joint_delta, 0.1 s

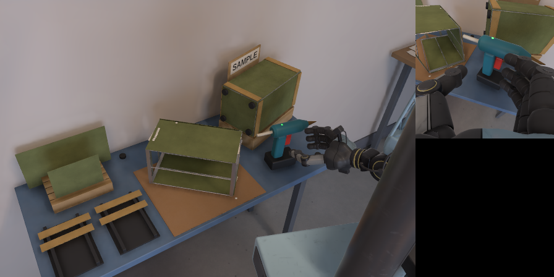R joints 43 52 8 137 114 66 -104, 600 -78 164, 78 52 -36, 57 -82 5, 69, tips 0 -47 176, 30 45 178, 0 45 178, -30 45 178. Torso joints 572. Base. Camera -243 426 986, 74 -16 -65, -19 -98 3

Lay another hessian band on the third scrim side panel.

R509571517512581574425501t500500500i500500500m500500500r500501500 B500500500
